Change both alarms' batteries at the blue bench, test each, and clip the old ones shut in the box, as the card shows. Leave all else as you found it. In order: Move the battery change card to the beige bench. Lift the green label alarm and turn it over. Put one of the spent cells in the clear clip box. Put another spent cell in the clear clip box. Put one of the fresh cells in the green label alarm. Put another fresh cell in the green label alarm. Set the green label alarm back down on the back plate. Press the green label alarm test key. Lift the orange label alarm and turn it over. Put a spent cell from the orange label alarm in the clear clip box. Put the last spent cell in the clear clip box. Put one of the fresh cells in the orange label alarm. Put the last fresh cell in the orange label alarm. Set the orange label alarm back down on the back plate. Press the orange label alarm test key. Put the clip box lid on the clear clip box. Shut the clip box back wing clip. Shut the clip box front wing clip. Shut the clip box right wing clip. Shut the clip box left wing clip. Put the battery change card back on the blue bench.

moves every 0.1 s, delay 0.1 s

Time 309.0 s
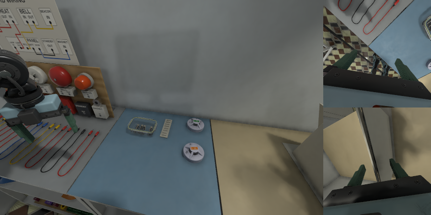C537 R658587310536593493409537517070e648542237 L418579321500600500594500535110e369547266

hold
R500499500500500500460
R500499500500500500460
R500500500500500500460
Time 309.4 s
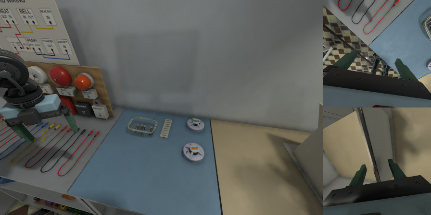C537 R658587310536593493409537517056e648542237 L418579321500600500594500535110e369547266

R500500500500500500460
R500500500500500500466
hold
hold
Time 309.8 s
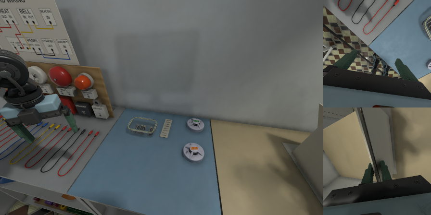C537 R658587310536593494409537517020e648542237 L418579321500600500594500535110e369547266

hold
R500490500
R499479501
R499466501
R496460501500501499500
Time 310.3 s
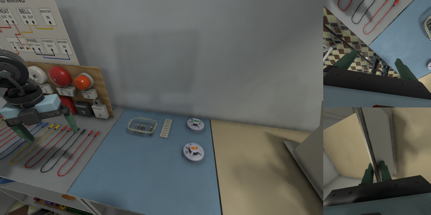C537 R658581310536593493408536517020e648541238 L418579321500600500594500535110e369547266

R481466502500505499500
R465477504500509499500
R455488504500512499500
R449495505501513499500
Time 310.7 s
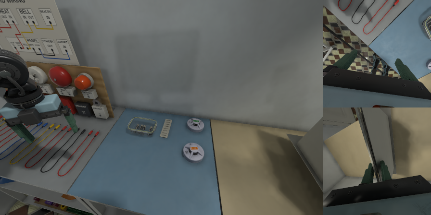C537 R647569311535593489411537526020e647536243 L418579321500600500594500535110e369547266

R447499505500513499500e489482523
R447500505500514500500e487480525
R447499505500514500500e485482527
R446499505500514499500e483483528
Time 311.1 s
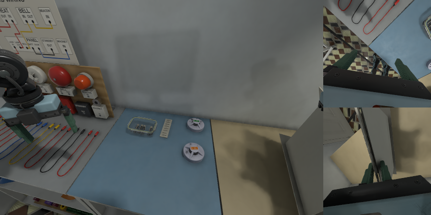C537 R624568312532593482418536545020e642528252 L418579321500600500594500535110e369547266

R447500505500514499500e481485529
R447501505500513499500e478482528
R446500505500513500500e474477527
R446499505500514500500e472481528
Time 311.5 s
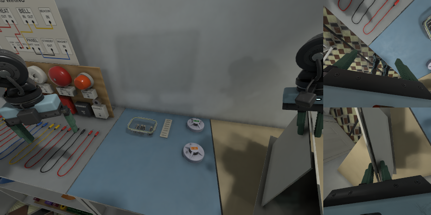C537 R601568314528593476430537561020e634521265 L418579321500600500594500535110e369547266

R447499505500515500500e471484527
R447500505500514499500
R446500506500514499500
R446500506500514500500
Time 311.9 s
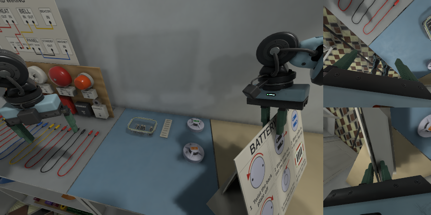C537 R578568316522593470445537575020e621514277 L418579321500600500594500535110e369547266

R446499506501514500500e466491522
R446500505500514500500e464492521
R446499505500513500500e463494520
R447500506500513500500e463496518
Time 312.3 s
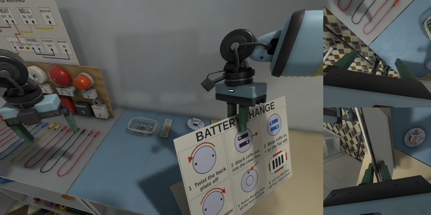C537 R554568318515593466462537585020e606511287 L418579321500600500594500535110e369547266

R447499506500514500500e462498517
R447501506500514499500e461501516
R446499506501514500500e459498513
R446500506500514500500e458500511
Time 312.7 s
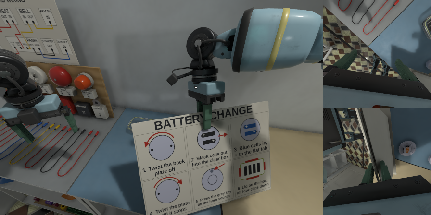C537 R530568321507593464481537591020e590510294 L418579321500600500594500535110e369547266

R447500506500514500500e458503510
R448502506500514500500e459505508
R453510505500515500500e467511508
R462521504500515500500
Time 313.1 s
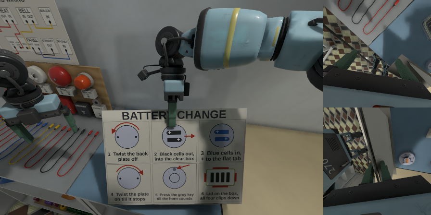C537 R507568323499593463502537593020e572511298 L418579321500600500594500535110e369547266

R479528503500513500500
R494528501500509500500
R501516500
R502504500499501500500
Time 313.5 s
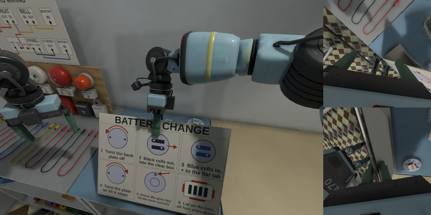C537 R499580324492593464518537591020e566517301 L418579321500600500594500535110e369547266

hold
hold
hold
R500499500
R500501500
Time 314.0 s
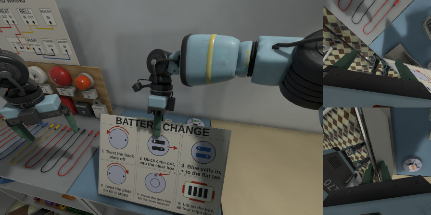C537 R499580324492593464518537591020e566518301 L418579321500600500594500535110e369547266

R500508499
R500516499499500500500
R500516500
R500513500499500500540
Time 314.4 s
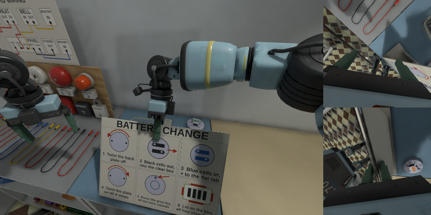C537 R499585324492593463518537591020e566520302 L418579321500600500594500535110e369547266

R500507500500500500540
R501503500500500499540
R501500500500500500532
R500500500
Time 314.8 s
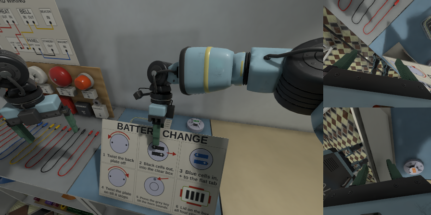C537 R499588324493593463518537591060e566522303 L418579321500600500594500535110e369547266

hold
hold
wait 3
R501488504
R502475509500500500503
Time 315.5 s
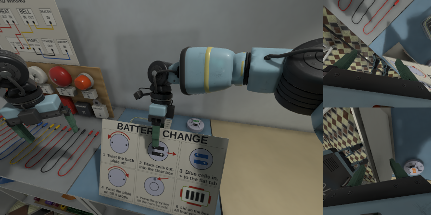C537 R499588324492593463518538591070e566522303 L418579321500600500594500535110e369547266

R506464514
R512460515500500499514e497485495
R528466512e513484494
R543478506500500500515e531488494
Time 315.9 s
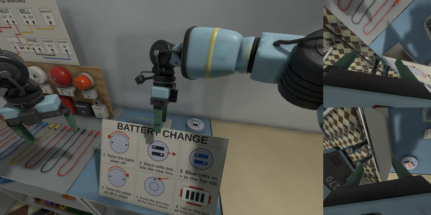C537 R502573330492593463518537591087e566517301 L418579321500600500594500535110e369547266

R551485503e540490492
R551488501499500500509e538491490
R542491501
R530492501
